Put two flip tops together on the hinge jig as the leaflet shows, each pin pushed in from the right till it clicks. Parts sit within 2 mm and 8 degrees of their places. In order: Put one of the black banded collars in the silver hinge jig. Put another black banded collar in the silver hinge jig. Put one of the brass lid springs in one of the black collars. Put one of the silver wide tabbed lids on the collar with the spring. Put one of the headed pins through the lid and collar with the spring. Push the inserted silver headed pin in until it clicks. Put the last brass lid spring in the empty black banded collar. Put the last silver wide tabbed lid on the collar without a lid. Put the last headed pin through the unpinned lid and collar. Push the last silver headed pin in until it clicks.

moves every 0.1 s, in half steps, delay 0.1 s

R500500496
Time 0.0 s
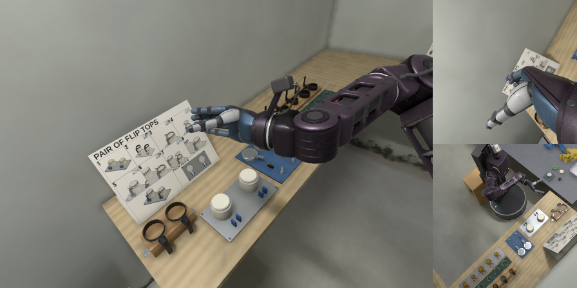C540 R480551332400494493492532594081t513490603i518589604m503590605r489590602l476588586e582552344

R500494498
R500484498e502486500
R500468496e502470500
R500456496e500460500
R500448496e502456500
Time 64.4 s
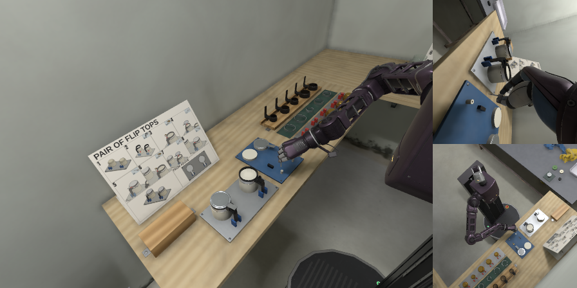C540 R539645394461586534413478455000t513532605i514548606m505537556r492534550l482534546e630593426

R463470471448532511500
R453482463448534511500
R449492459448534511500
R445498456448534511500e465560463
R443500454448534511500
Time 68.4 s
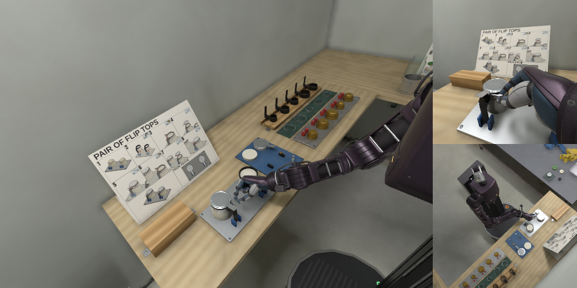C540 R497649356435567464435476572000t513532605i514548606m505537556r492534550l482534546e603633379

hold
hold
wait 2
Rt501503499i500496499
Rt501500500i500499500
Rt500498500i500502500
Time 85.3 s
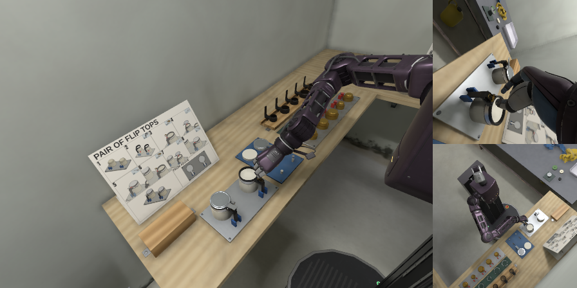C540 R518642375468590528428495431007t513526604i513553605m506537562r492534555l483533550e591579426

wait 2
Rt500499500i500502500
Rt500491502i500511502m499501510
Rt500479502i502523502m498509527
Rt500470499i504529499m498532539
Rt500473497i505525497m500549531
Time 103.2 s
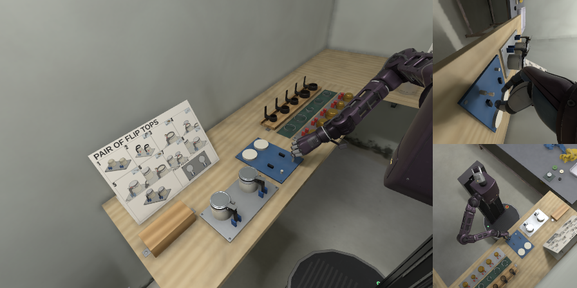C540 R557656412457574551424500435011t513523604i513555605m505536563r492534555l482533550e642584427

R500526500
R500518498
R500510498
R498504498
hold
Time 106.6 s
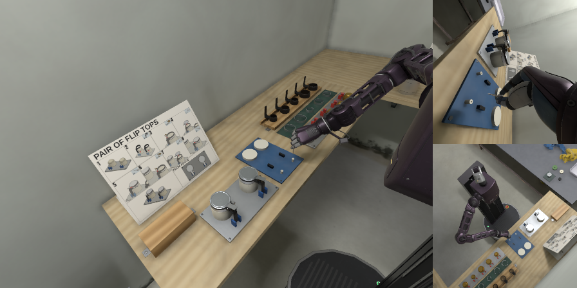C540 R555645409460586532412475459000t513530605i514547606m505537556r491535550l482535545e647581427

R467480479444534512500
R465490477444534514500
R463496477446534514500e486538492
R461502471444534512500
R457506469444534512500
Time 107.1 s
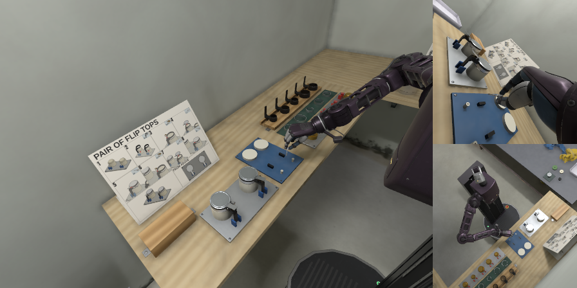C540 R546641403456590500410456505000t513530605i514547606m505537556r491535550l482535545e643589425

R457508469446536512500
R457508467446536512500
R457510467446534512500
R459510467446534512500
R461514467450532511500
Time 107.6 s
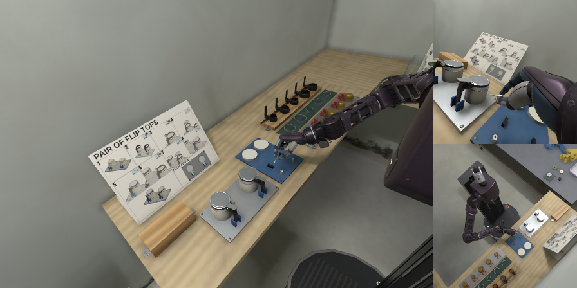C540 R534643394443577472424463553000t513530605i514547606m505537556r491535550l482535545e638607417

R463520469456528511500e479560457
R469526471474518507500
R475530475
R486522484
R494510494
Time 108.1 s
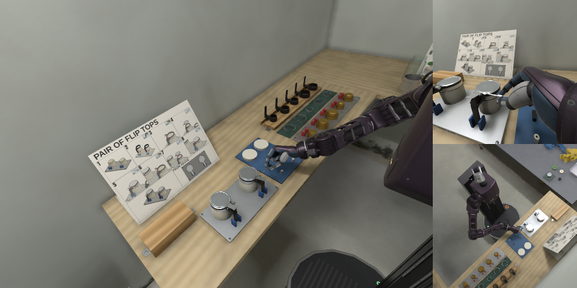C540 R526649387434565464436476573000t513530605i514547606m505537556r491535550l482535545e632618409

hold
hold
hold
R498500498
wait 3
R496498496500498498500
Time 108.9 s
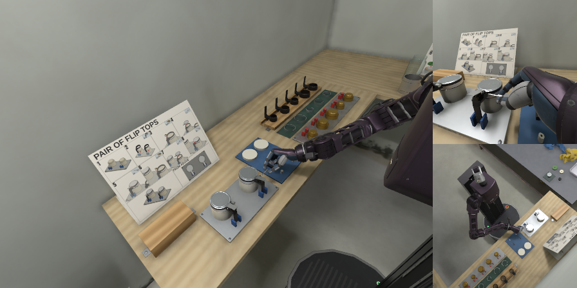C540 R526649386434566464436475573000t513530605i514547606m505537556r491535550l482535545e632618408

R494496492500494496500
R490496490502494498500
R490496492502496498500
R492498492
R494498492
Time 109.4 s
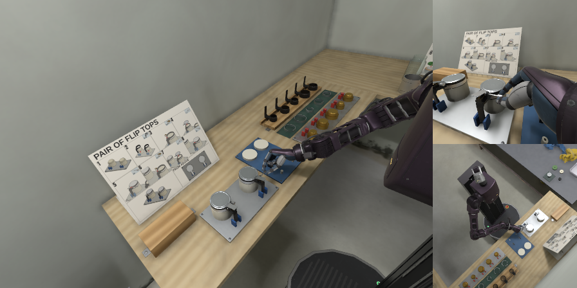C540 R524649385436567462433476570000t513530605i514547606m505537556r491535550l482535545e629617410

R496500492
hold
hold
R498500498
hold
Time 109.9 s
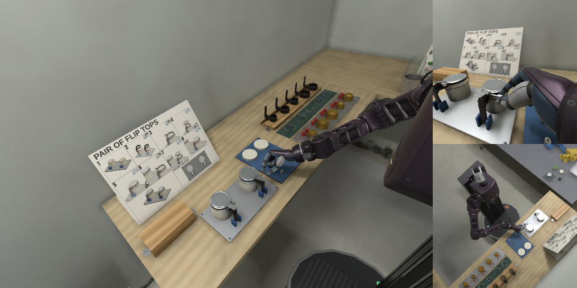C540 R523649384436567462433476570000t513530605i514547606m505537556r491535550l482535545e629618410

hold
hold
R498500496
R496500496
R494500494
R494498494
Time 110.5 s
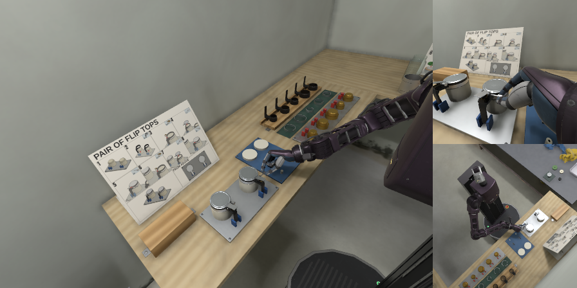C540 R523649383436567462433476570000t513530605i514547606m505537556r491535550l482535545e628618409

hold
R498500496
hold
hold
hold
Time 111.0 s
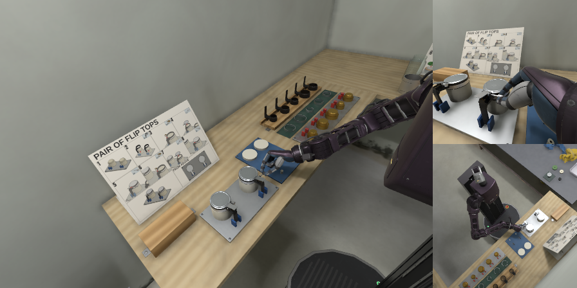C540 R522649383436567462433476570000t512530605i514547606m505537556r491535550l482535545e628618409

Rt501503499i500496499
Rt499500500i500499500
Rt500498500i500502500
Rt500496500i500504500
Rt501496500i500505500
Rm500500501r500500501l500500501
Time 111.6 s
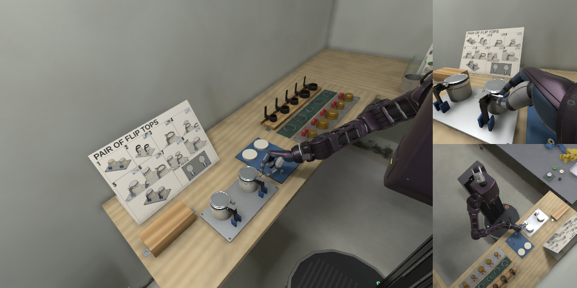C540 R522649383436567462433476570004t512527605i514550606m505537556r491535550l482535545e627618409

Rt500499500i499502500m500500502r500499502
Rr500499504l500500502
R504500504t500501500m500500502r500499504l501498503
R512500512m500500502r500501503
R520500513r500500502l500499502
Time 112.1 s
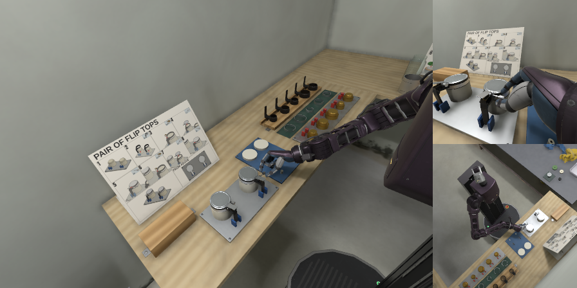C540 R523649384436567462433476570007t512525605i513553606m505536558r491533554l482533548e629618410

R522502505m500500502
R518504495m500500502l500500501
R512504488m500500502
R504504484m500500502
R496500486
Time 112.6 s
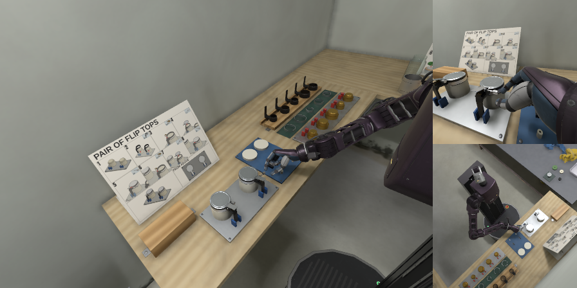C540 R527649384436567462433476570006t512526605i513553606m505536561r492534555l482533549e633617409

R494498488
R494498488
R494498488
R490500486i500500499
R486502484e486504500
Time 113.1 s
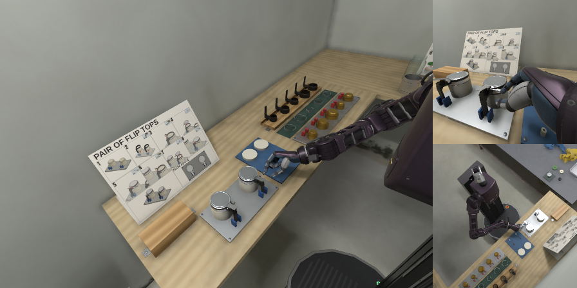C540 R527649382436567463433476571006t512526605i513553606m505536562r492534555l482533549e631619408

R483502480
R481500479
R479500477
R479502479
R483502478
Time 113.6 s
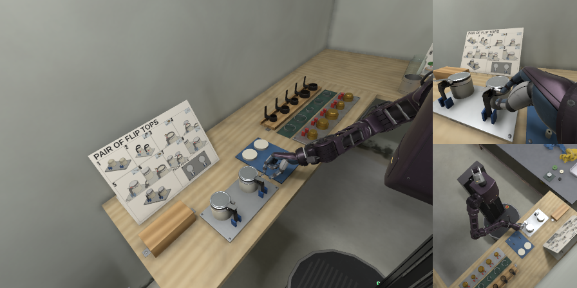C540 R524649380436567463434476571006t512526605i513552605m505536562r492534555l482533549e628620407

R486502482i500500501
R488502486
hold
hold
hold
hold
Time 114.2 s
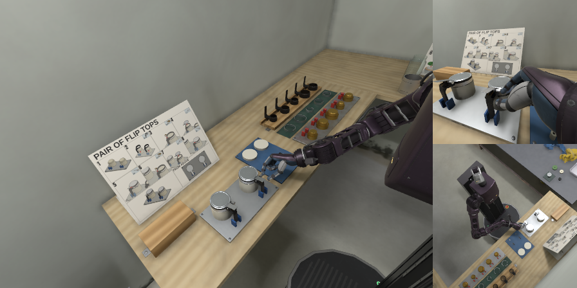C540 R523649379436567463434476571006t512526605i513552605m505536562r492534555l482533549e627621406

R496502490i500502501
R502502498
R508502506
R512498512
R520490513
R524484511i500499500
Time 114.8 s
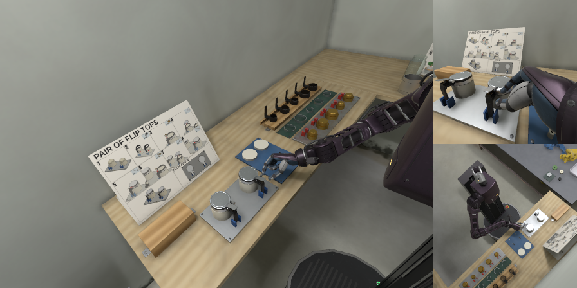C540 R525649380436567462433476570007t512526605i513554606m505536562r492534555l482533549e631619408

R518486505i500499499
hold
R500498500
hold
hold
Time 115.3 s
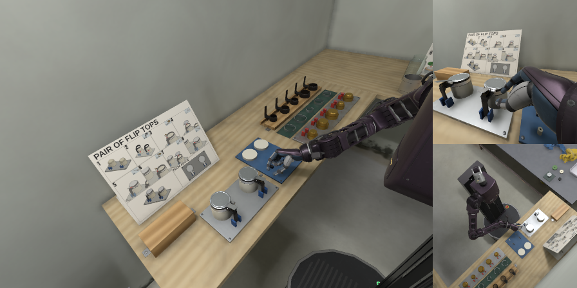C540 R529646382436567462433476570006t512526605i513552605m505536562r492534555l482533549e634617409

hold
R490508496
R482516493
R480516491
R484512490e484506496
R486506488
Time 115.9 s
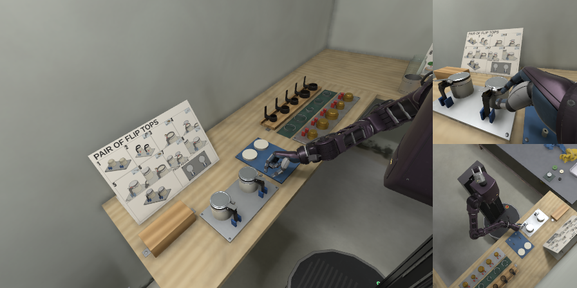C540 R526649381436567462433476570006t512526605i513552605m505536562r492534555l482533549e631619408

R488502488
R490500488
R490498488
R490500488
R488500486i500501501
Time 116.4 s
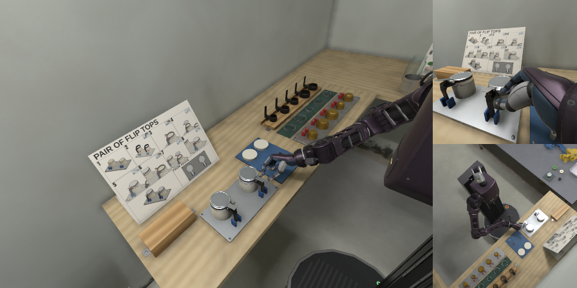C540 R524650379436567463433476571006t512526605i513552605m505536562r492534555l482533549e628621407

R486500484
hold
Ri499503501
Ri499504501
hold
Ri499505501
hold
Ri499505502
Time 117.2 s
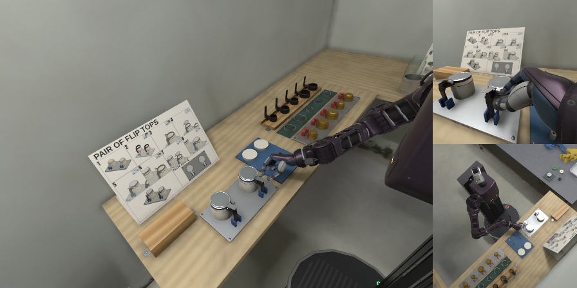C540 R523649379436568463434476571005t512526605i513551605m505536562r492534555l482533549e627621406

Ri499506502
R490500486
R496500492
R502500500i499506501
R508500508
R516494512
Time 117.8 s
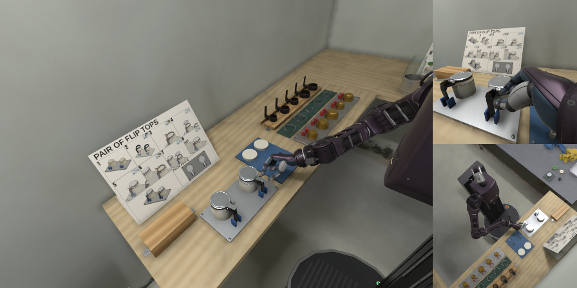C540 R524649379436567462433476570007t512526605i513554606m505536562r492534555l482533549e628621407

R524486513i500500499
R522482509i500497499
R512488504
Ri500498500
hold
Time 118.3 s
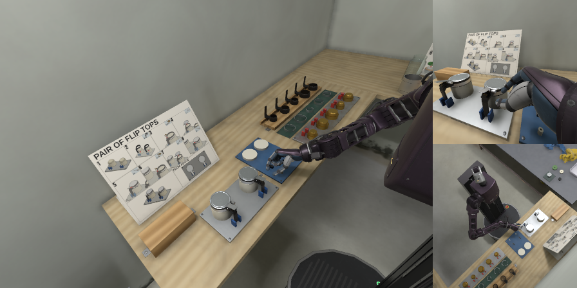C540 R529646382436567462433476570007t512526605i513554605m505536562r492534555l482533549e633617409

Ri500499500
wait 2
R508488510t500489500i500511500
R517474524t500485500i500515500e519468525
R525464533e527456533
R529460537
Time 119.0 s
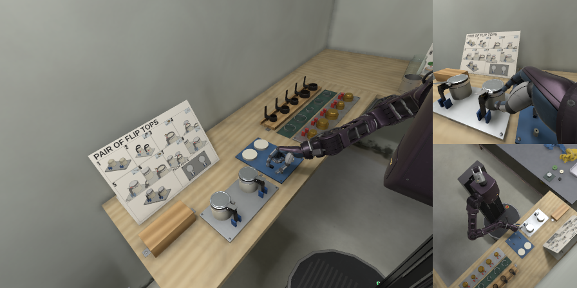C540 R531643385436567462433476570023t512515605i513564606m505536562r492534555l482533549e636612413

R531456539
R529456539
R527460535
R523466529
R513478520
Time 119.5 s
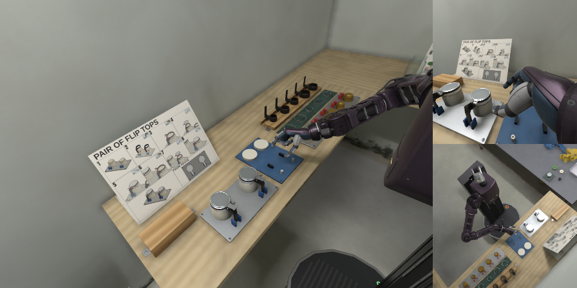C540 R539632395436567462433476570029t512511605i513568606m505536562r492534555l482533549e645599419

R504490508
hold
hold
hold
hold
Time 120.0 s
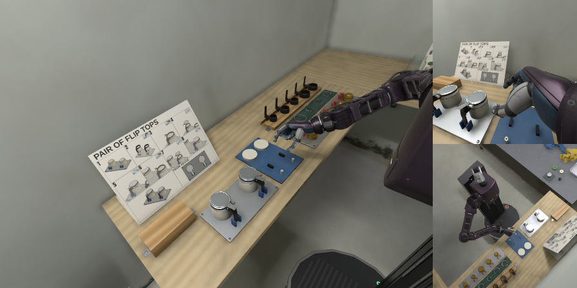C540 R540630397436567462433476570029t512511605i513568606m505536562r492534555l482533549e646598420

hold
hold
hold
hold
hold
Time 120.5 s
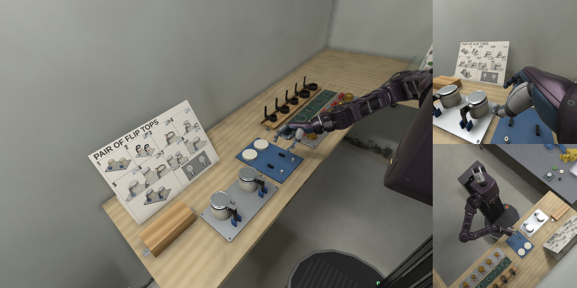C540 R540630397436567462433476570029t512511605i513568606m505536562r492534555l482533549e646598420

done
